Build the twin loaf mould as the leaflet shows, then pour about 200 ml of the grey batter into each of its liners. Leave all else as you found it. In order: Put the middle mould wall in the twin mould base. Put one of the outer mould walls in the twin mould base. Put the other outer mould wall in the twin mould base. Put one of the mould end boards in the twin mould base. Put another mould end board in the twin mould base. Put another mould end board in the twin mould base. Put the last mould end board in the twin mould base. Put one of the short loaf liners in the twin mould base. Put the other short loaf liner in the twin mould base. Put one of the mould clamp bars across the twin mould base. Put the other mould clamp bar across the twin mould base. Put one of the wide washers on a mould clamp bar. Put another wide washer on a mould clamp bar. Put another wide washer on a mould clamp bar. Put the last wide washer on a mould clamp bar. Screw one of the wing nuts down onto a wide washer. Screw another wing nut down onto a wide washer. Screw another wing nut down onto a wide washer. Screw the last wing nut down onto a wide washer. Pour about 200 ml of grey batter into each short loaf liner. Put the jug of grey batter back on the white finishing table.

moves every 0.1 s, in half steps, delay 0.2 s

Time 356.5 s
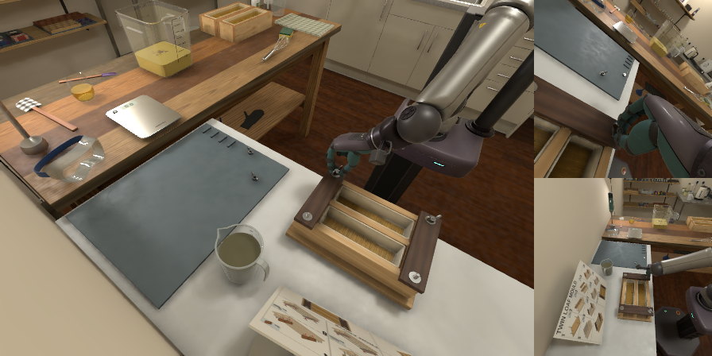C549 R556629371500600500423500564007t514534624i523556625m507556626r490543555l478542551e632521399

R498496506t500499500i500501500m500501500
R495496507t500497500i500503500m500503500
R488496502t500496500i500505500m500505500
R482498497t500486499i500516500m500516500r500499502l500499501
R474498496t501485499i500514500r500498506l501498505
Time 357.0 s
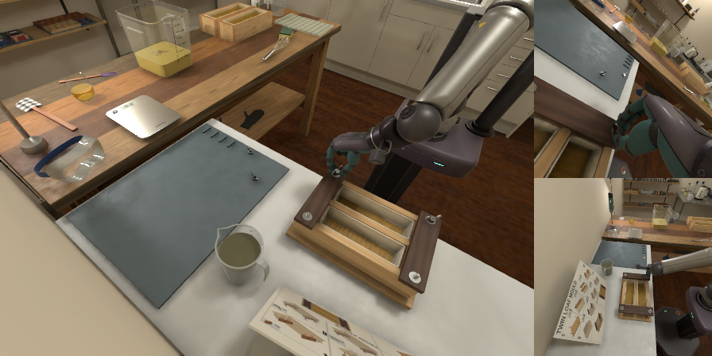C549 R556629371500600500423500564011t514532625i524558625m506558626r490543555l478542551e632521399

R466500499500498500500t501490499r500499504l500498504
R459500505500490500500t501499500r500499507l500500504
R456500512500482500500t500503500l500499504
R461500525500476500500r500499505l501499504
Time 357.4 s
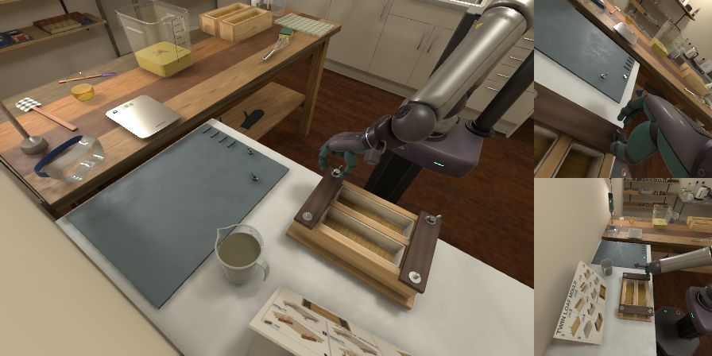C549 R552629371500600500423500563041t515517624i524573625m507573626r490541560l478540555e629522397

R473498534498472499500
R491498542500470500500t500504500
R506500542500470500500t500506500l500500501
R524500536500470500500
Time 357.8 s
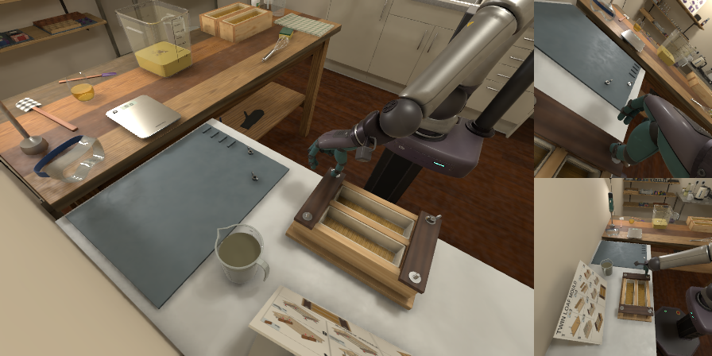C549 R546629373500600500415500553042t516516624i524573625m507574626r490540566l479539559e629521400

R538500524500470500500t496505500
R545500506500470500500
R547502487500470500500t494499500
R537502468500470500500t495496500
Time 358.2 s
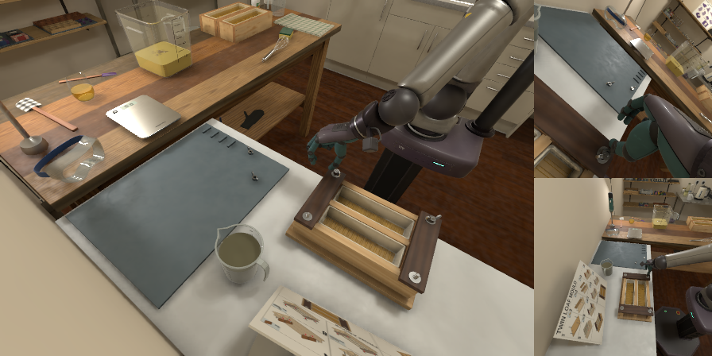C549 R548629378500600500409500541035t519524624i524573625m507574626r490540566l479539560e631519405

R527502457500470500500t497494500
R508500449499470502500t499494500
R491500449500470500500t502494500
R473500456500470500500
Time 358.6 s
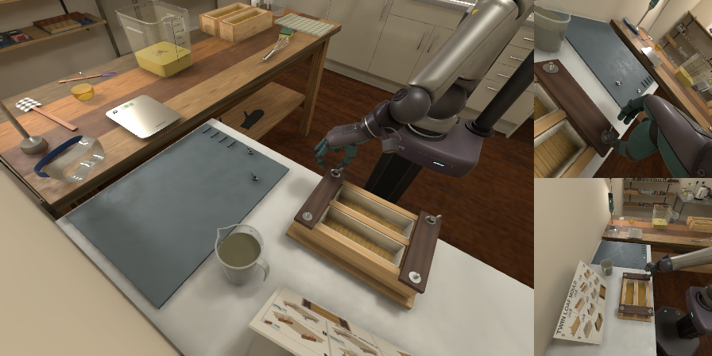C549 R554629375500600501403500526034t511524624i524573625m507574626r490540566l479539560e634518410

R461500469498470499500t505497500
R456500486497470501500t506499501
R455500505497472501500t506502501
R463498521499472502500t505505500
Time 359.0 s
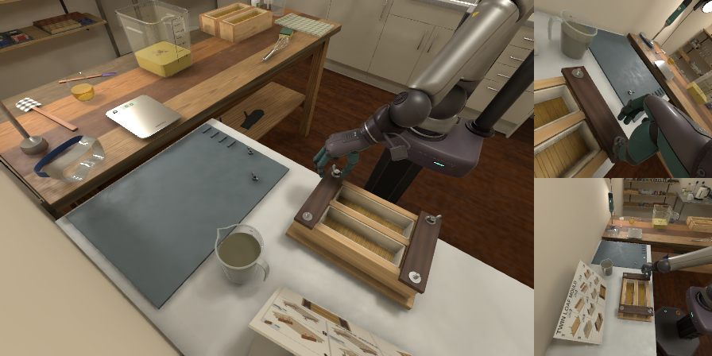C549 R551629367500600501400500507043t512516624i524573625m507574626r490540566l479539560e632519407

R473498534500472500500t503507500
R490500539500470500500t501509499
R508500544500470500500t497509499
R525500539500470500500t494508499
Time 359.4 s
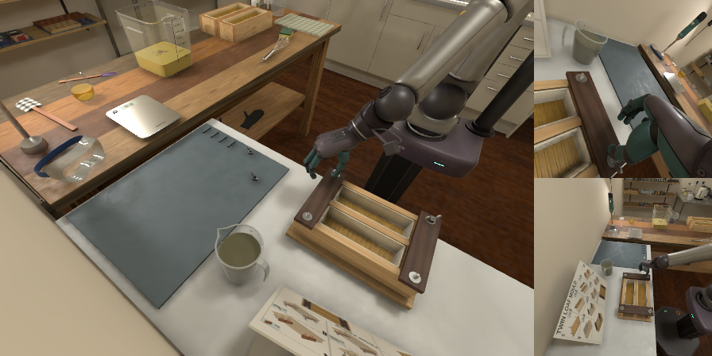C549 R546629369500600500400500492043t522515625i524573625m507574626r490540566l479539560e630519409

R540500530500470500500t492505499
R547502511500470500500t491500500
R551504493500470500500t492496501
R544504473500470500500t495493501
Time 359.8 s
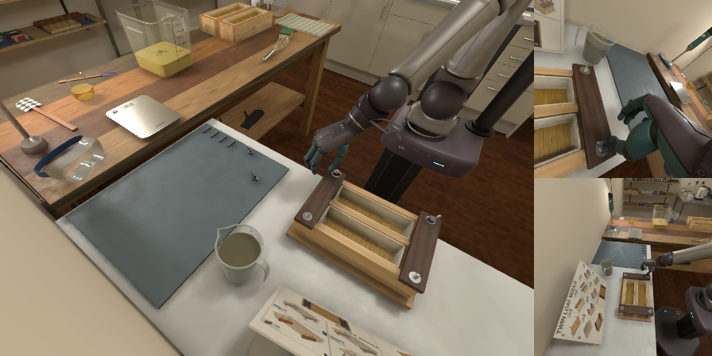C549 R548629374500600500403500476030t518528623i524573625m507574626r490540566l479539560e632517415

R534502460500470500500t498492501
R514500450500470500500t501492501
R497500449500470500500t503494501
R480500455500472500500t505496501
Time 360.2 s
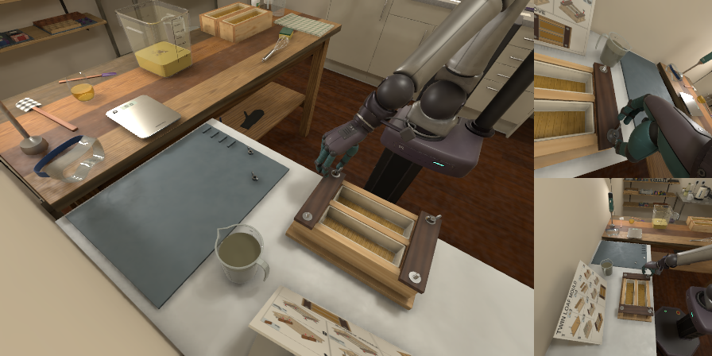C549 R555629370500600500408500461036t509522624i524573625m507574626r490540566l479539560e633517417

R468500467500472500500t506500500
R460500486500472500500t507503500
R458500502498470499500t505506500
R464500520498470499500t503508500
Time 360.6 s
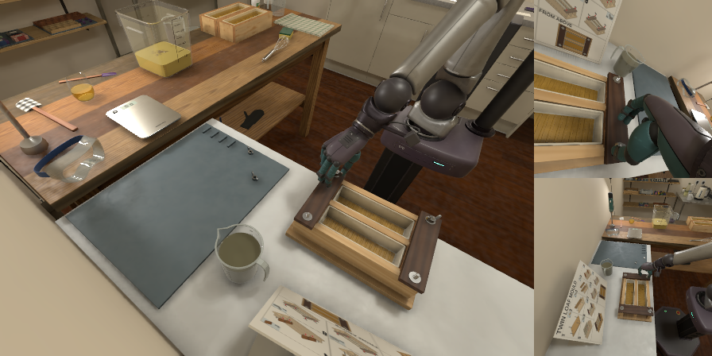C549 R552629363500600501415500447045t513513625i524573625m507574626r490540566l479539560e626518417

R474498532497470501500t500509499
R490498544499470502500t495509499
R507498546499470502500t492507499
R527498539500468500500t490503500
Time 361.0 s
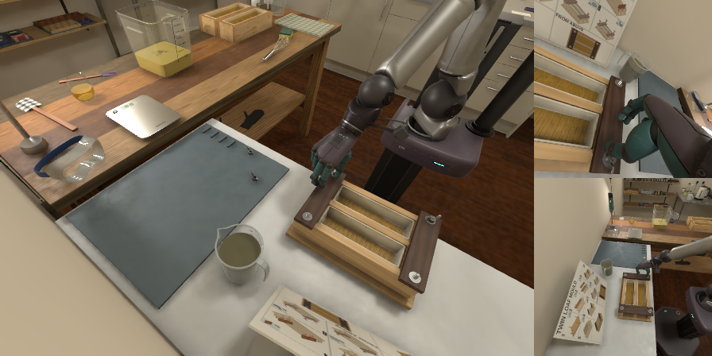C549 R548630364501600501424501436041t525518625i524573625m507574626r490540566l479539560e620519423

R540500530500468500500t489498500e503504564
R551502513500468500500t491494500
R554504496500470500500t495491501
R549502477500470500500t499491501
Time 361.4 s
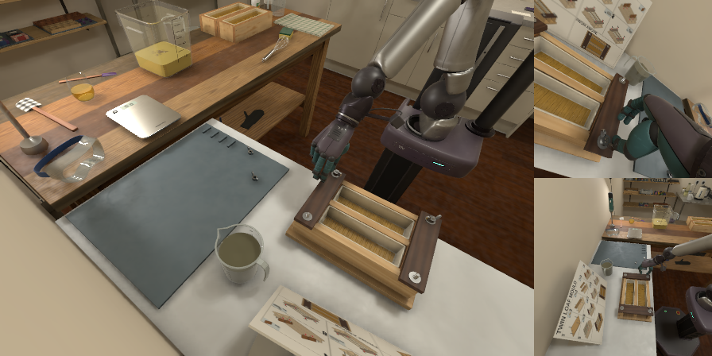C549 R551629370500600500436500423029t513529623i524573625m507574626r490540566l479539560e619520435

R538502462498470499500t502492501
R521502455498470499500t504494501
R502500453500472500500t506497501
R485500459500472500500t507501501
